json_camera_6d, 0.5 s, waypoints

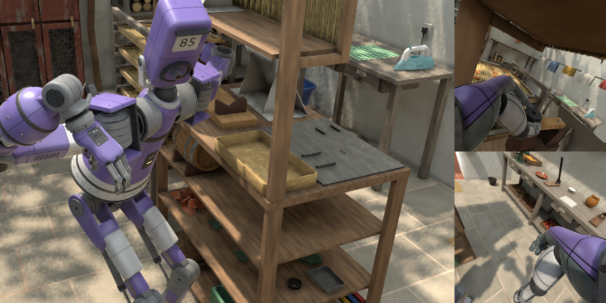R -276 55 1225, -9 75 65, 84 41 -35, 80, tips 15 -1 124, 21 95 125, 4 94 125, -12 95 122. L -120 -500 2271, 79 28 54, 28 62 -74, 17, tips 16 -25 124, 15 -70 125, 7 -45 64, -10 -42 57. Base. Camera 864, 5 -90 -44
{"right": {"position": [-0.276, 0.055, 1.225], "rotation": [0.534, -0.517, 0.669, 0.840, 0.411, -0.353], "gripper": 0.080, "thumb": [0.015, -0.001, 0.124], "index": [0.021, 0.095, 0.125], "middle": [0.004, 0.094, 0.125], "ring": [-0.012, 0.095, 0.122]}, "left": {"position": [-0.120, -0.500, 2.271], "rotation": [0.542, -0.736, -0.405, 0.285, 0.615, -0.735], "gripper": 0.017, "thumb": [0.016, -0.025, 0.124], "index": [0.015, -0.070, 0.125], "middle": [0.007, -0.045, 0.064], "ring": [-0.010, -0.042, 0.057]}, "base": [0.000, 0.000, 0.000]}

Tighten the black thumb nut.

{"right": {"position": [-0.275, 0.056, 1.225], "rotation": [0.534, -0.516, 0.670, 0.840, 0.413, -0.352], "gripper": 0.080, "thumb": [0.015, -0.001, 0.125], "index": [0.021, 0.095, 0.126], "middle": [0.004, 0.094, 0.125], "ring": [-0.012, 0.095, 0.122]}, "left": {"position": [-0.118, -0.497, 2.268], "rotation": [0.459, -0.880, -0.123, 0.786, 0.466, -0.406], "gripper": 0.030, "thumb": [0.015, -0.015, 0.124], "index": [0.015, -0.079, 0.125], "middle": [0.007, -0.044, 0.069], "ring": [-0.010, -0.041, 0.061]}, "base": [0.000, 0.000, 0.000]}
